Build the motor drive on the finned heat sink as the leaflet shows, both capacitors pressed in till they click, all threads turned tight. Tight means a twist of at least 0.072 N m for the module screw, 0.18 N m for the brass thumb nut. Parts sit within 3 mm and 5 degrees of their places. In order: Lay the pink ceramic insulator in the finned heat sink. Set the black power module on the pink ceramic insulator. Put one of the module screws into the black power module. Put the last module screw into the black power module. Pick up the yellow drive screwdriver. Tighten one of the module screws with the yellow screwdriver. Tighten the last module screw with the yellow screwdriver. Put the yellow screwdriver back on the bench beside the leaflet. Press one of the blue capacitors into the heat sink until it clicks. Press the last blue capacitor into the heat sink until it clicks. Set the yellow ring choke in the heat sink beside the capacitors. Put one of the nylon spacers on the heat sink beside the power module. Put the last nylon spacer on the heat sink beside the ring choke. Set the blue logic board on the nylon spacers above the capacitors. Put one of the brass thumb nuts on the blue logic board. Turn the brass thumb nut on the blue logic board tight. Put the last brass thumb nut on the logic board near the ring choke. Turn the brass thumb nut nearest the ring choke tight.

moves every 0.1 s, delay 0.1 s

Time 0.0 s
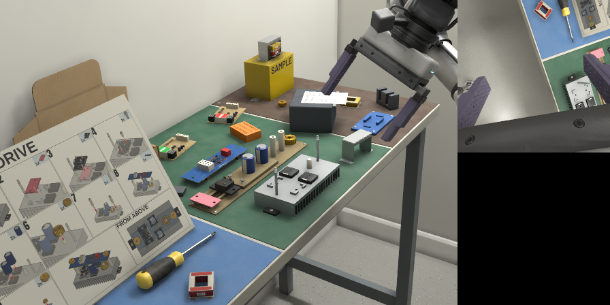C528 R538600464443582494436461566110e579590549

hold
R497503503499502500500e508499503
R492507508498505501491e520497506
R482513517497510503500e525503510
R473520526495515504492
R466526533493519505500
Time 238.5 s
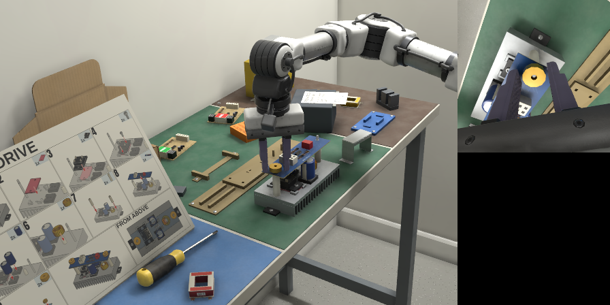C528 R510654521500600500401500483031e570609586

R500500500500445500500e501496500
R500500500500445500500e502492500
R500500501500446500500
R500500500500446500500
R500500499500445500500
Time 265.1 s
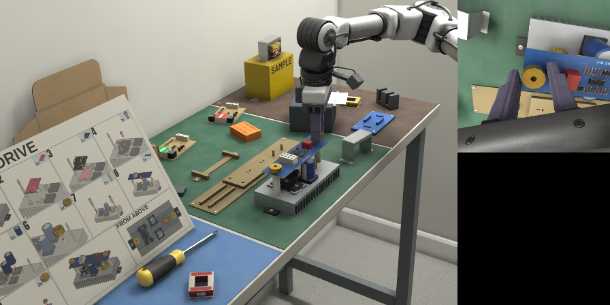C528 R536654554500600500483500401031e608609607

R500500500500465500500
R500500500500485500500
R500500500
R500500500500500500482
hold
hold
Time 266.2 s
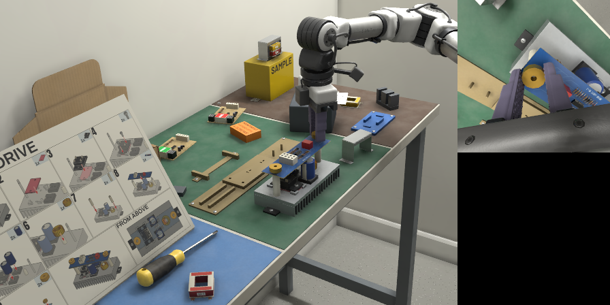C528 R536654554500600500524500403024e607611607

R500500500500545500500
R500500500500557500500
R500500500500559500500
R500500500500559500500
R500500500500559500500
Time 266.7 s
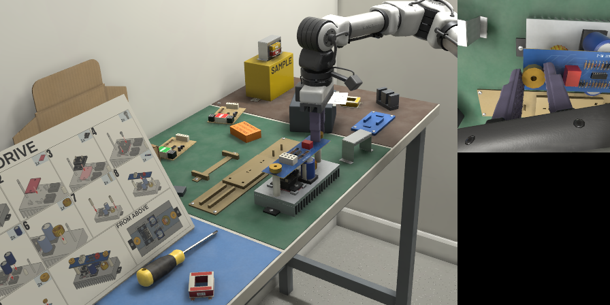C528 R536654554500600500453500411024e609605606

R500500500500559500500
R500500500500559500500
R500500500500559500500
R500500500500559500500
R500500500500559500500e501493498
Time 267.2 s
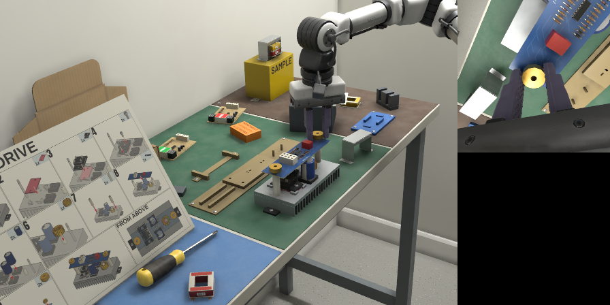C528 R536654554500600500400500496024e611596604

R500500500500559500500e501497499
R500500500500559500500e499502500
R500500500500559500500e500501500
R500500500500559500500e500499500
R500500500500559500500e499501500
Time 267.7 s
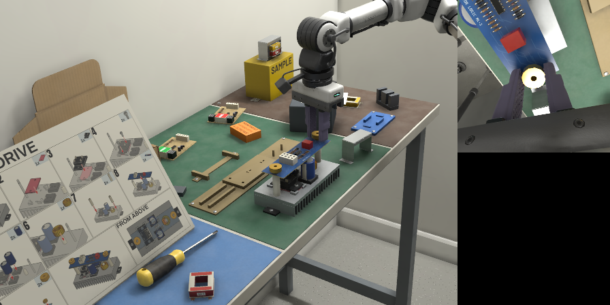C528 R536654554500600500438500578024e611594604

R500500500500559500500
R500500500500559500500e501499500
R500500500500559500500e500500500
R500500500500559500500e500500500
R500500500500560500500e500502501
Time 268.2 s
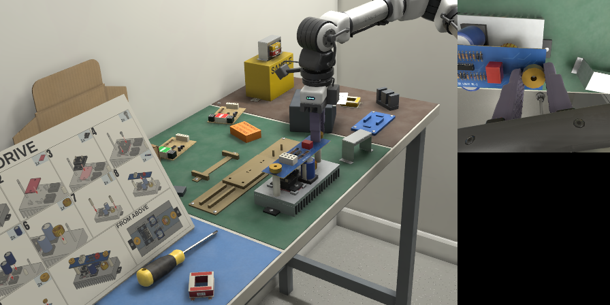C528 R536654554500600500546500589024e611593604

R500500500500560500500
R500500500500559500500e500502501
R500500500500559500500e500501500
R500500500500559500500
R500500500500555500500
